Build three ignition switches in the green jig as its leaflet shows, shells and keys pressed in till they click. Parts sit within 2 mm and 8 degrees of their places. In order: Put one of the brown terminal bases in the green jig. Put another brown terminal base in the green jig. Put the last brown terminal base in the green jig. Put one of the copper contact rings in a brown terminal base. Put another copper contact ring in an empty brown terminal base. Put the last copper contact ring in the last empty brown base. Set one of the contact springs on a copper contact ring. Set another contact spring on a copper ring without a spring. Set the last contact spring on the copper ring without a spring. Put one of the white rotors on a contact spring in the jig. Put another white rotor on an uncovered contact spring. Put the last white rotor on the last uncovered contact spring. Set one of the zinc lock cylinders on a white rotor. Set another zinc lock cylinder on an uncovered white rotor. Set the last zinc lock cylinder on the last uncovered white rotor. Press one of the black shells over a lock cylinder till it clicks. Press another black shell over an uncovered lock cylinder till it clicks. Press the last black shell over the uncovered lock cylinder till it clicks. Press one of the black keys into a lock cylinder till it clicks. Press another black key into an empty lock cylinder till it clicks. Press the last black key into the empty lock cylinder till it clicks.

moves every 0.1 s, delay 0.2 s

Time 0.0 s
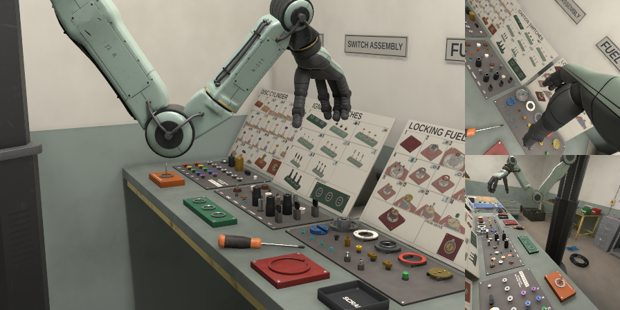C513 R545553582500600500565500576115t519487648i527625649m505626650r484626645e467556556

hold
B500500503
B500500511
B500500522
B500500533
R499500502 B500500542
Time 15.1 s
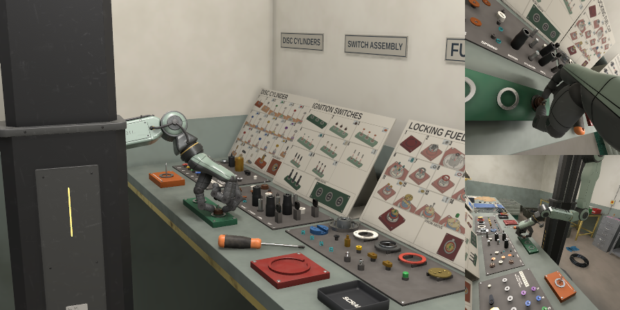C513 R489626631498598478600501495010t523536629i524574631m508554576r486551567e378570613

hold
R500500500
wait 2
Rt500503499i501497499
Rt500501500i500499500
Rt500499500i500501500
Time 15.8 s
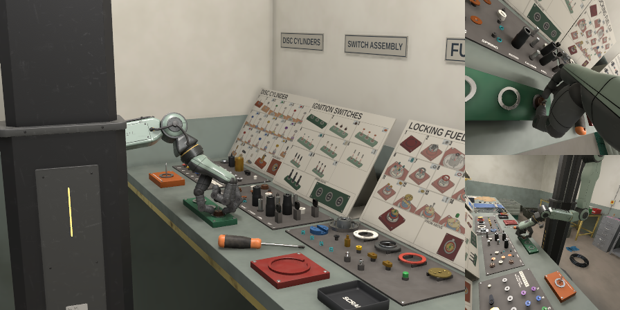C513 R489627631498598478600501495010t523536629i524574631m508554576r486551567e378570613

hold
Rt500498500i500502500
Rt500497500i499503500m500500501r500499501
Rt500496500i499505500
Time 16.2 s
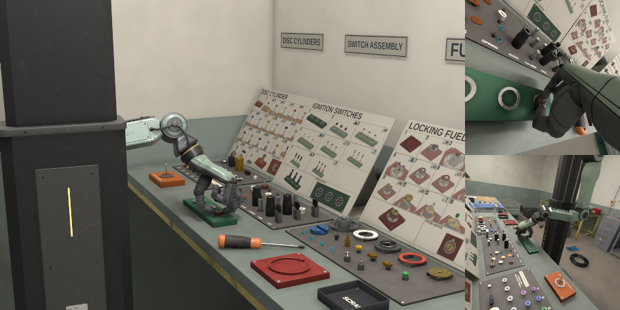C513 R489627631498598478600501495011t522535629i524575631m508554576r486551567e378570613

Rt500498500i499505500
hold
Ri500501500
R500496500m500499502r500500502
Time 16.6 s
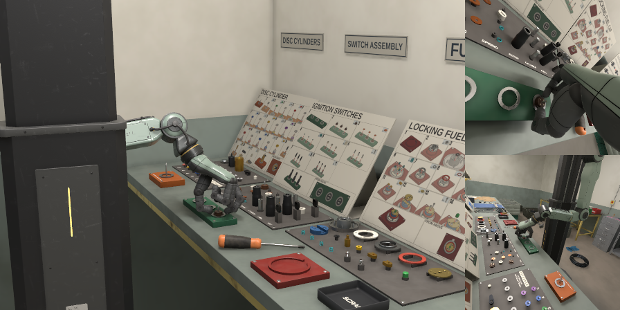C513 R489627631498598478600501495017t522531629i523580631m508554577r487550568e378570613

R500489501m500499506r500499506
R504481509501501500500m500500507r500498507
R510475521502502500500t500501500m500500507r500499507
R515476531503502500500m500499506r500499505
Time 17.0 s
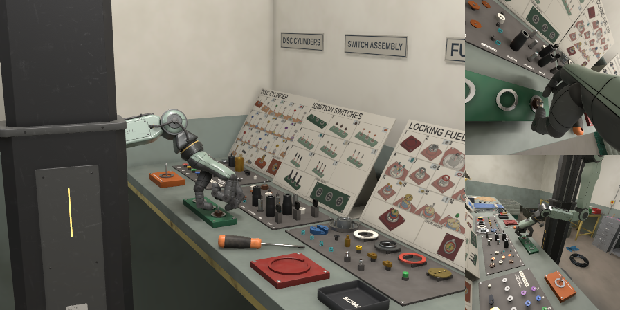C513 R489624632498598479600501494016t522531629i523580631m508553581r487550572e378570613

R519483538503503500500m500499505r500500504
R520490540503503500500
R520493541503503500500
R519496541504503500500m500500501
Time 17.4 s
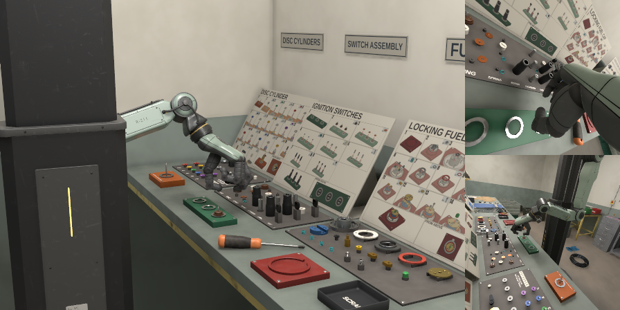C513 R496615647498598483600500490015t522532629i523580631m508552588r487548579e389571616

R520497541504503499500
R520498541504503499500
R520499542504503499500
R520500542504502500500
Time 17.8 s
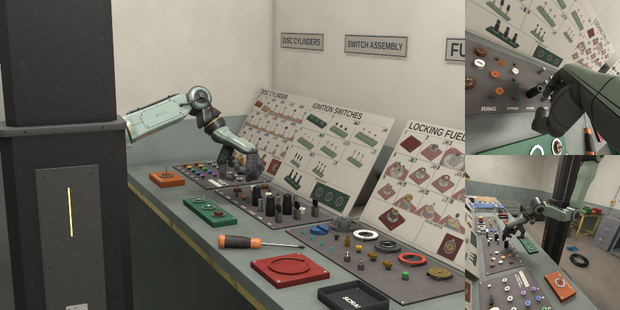C513 R504613663498599487599500486015t522532629i523580631m508552589r487549579e403570625

R519501542504502499500
R519501541504503499500
R519502541504503499500
R520505541504503499500
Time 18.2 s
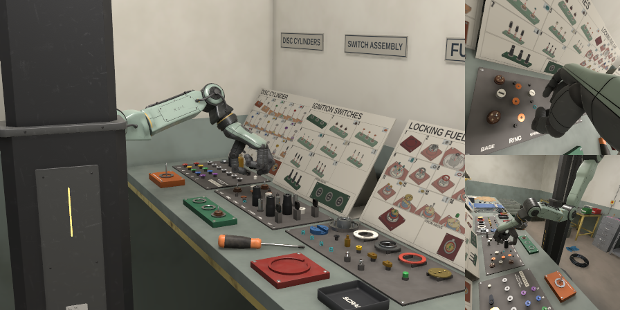C513 R514614684498600493598500481015t522532629i523580631m508552590r487549579e415566636

R519508540504503499500
R516512534504502499500
R511517523503501499500
R505515512502501499500
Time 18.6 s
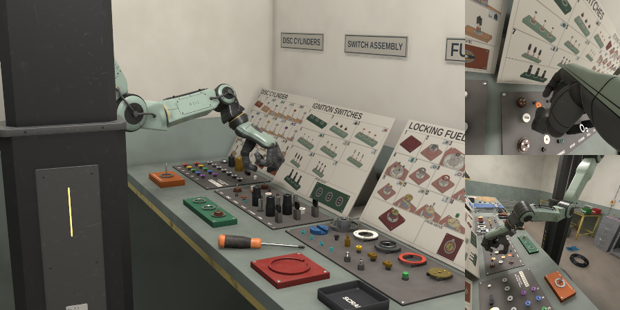C513 R521616701499600497597501477015t522532629i523580631m508552590r487549579e426560648

R501507503
R500502499
R500500499
hold
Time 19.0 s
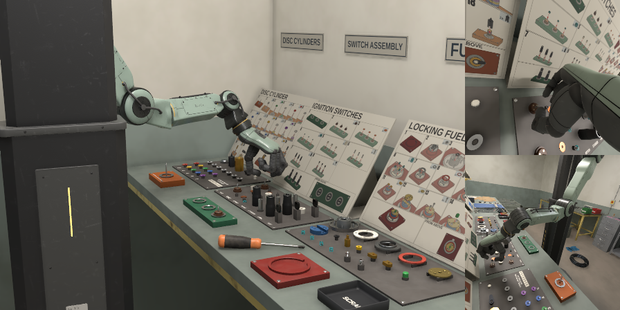C513 R524621707499600500597501475015t522532629i523580631m508552590r487549579e431556653

R500506500
R499515500
R499519500
R499516500
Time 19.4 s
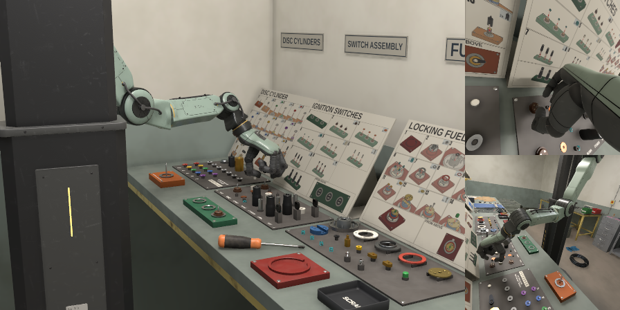C513 R524623707500600500597500475015t522532629i523580631m508552590r487549579e430556653

R500511500
R500507500
R500504500
hold
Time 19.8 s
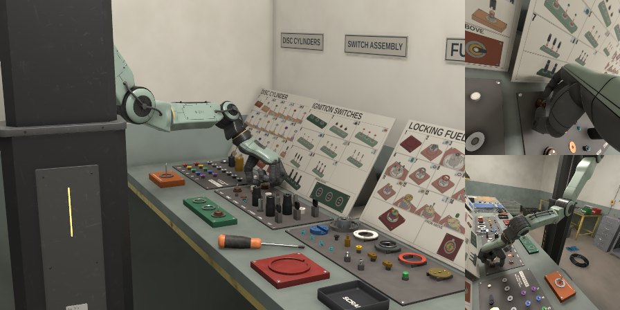C513 R524629707500600500597500476015t522532629i523580631m508552590r487549579e431556654

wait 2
Rt500503500i501496500
Rt500505500i501495500
Ri501495500
Ri500495500
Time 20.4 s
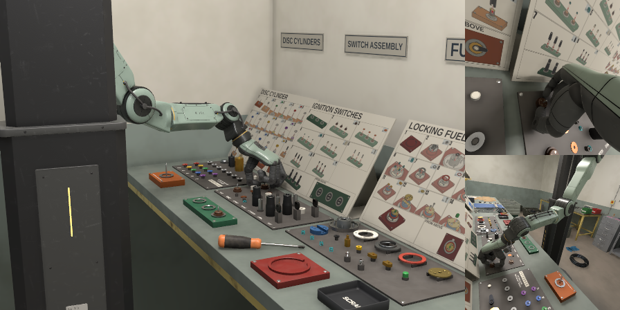C513 R524631707500600500597500476013t523534629i524579631m508552590r487549579e431555654

Rt500497499i500499499
Rt500500498i500498498m500500499r500500499
Rt500503498i500496498m500500496r500500496
Rt501506498i501494498
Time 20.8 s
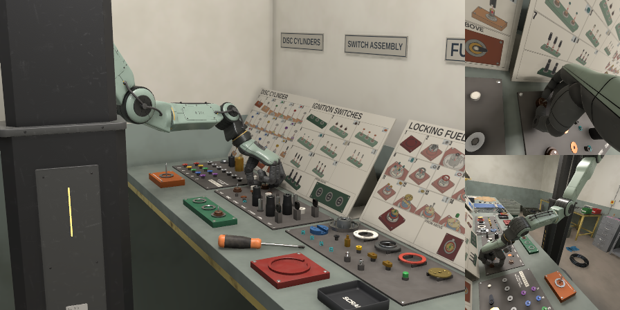C513 R524630707500600500597500476010t522535629i524575630m508552590r487549579e431555654

Rm500500496r500500496
R500499500m500500496r500500497
R500497500t500505498m500500496r500500497
R500494500t499503499i500496499m500500496r500501497
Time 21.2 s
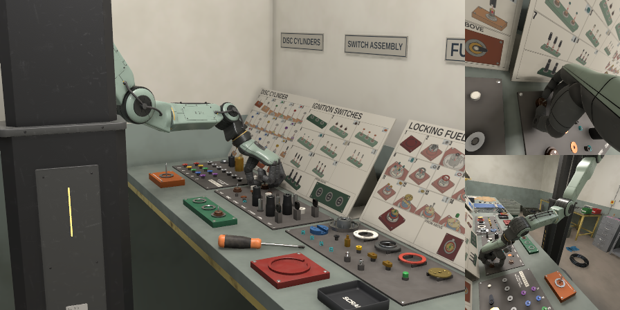C513 R524630707500600500597500476009t523535629i524575630m508552585r487549575e431555654

R498491497m500500496r500501497
R494486492
R487486483500499500500t500502499m500501499r500501499
R479490471
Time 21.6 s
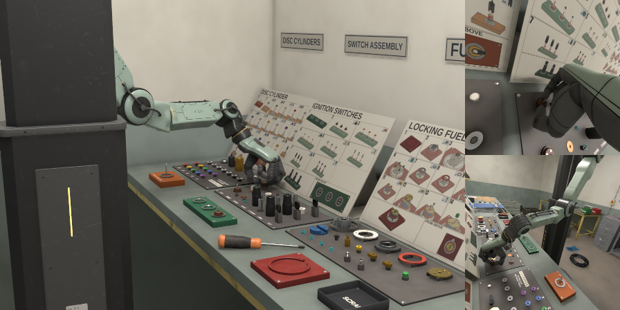C513 R524628707500600500597500476009t522535629i524575631m508552580r487550571e430556653

R474494463500498500500t501503498i501496498
R472496461m500500499r500500499
R472499461499499500500t500504498i501495497m500500498r500501498
R472500462499499500500t500505498i501494497
